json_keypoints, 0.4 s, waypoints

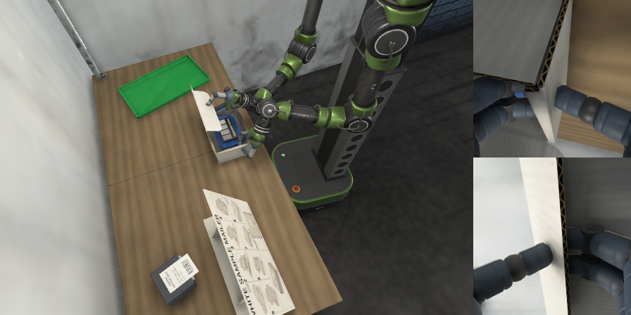R 609 9 216, 99 8 7, 7 1 -100, 0, tips 0 -8 127, 12 7 131, -12 7 130. L 497 153 55, 53 -17 -83, 3 98 -18, 3, tips 0 9 128, 12 -12 129, -12 -12 129. Base. Camera 625 822 1114, -8 -51 -86, -97 23 -5
{"right": {"points": [489.4, -1.0, 207.5, 608.1, 8.6, 225.6, 609.4, 8.8, 205.6], "thumb": [0.0, -7.8, 127.2], "index": [11.5, 6.9, 130.7], "middle": [-11.5, 6.9, 130.5]}, "left": {"points": [433.2, 174.1, 154.4, 497.2, 164.8, 52.7, 496.4, 141.7, 57.0], "thumb": [0.0, 8.8, 127.6], "index": [11.5, -12.0, 129.4], "middle": [-11.5, -11.7, 129.5]}, "base": [0.0, 0.0, 0.000]}

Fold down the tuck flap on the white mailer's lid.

{"right": {"points": [469.7, -3.1, 245.6, 589.1, 7.2, 234.0, 585.5, 6.9, 214.3], "thumb": [0.0, -8.9, 127.3], "index": [11.5, 8.8, 130.7], "middle": [-11.5, 8.8, 130.5]}, "left": {"points": [432.9, 174.9, 155.4, 497.0, 166.3, 53.5, 496.1, 141.4, 58.2], "thumb": [0.0, 10.7, 127.8], "index": [11.5, -13.6, 129.5], "middle": [-11.5, -13.3, 129.6]}}
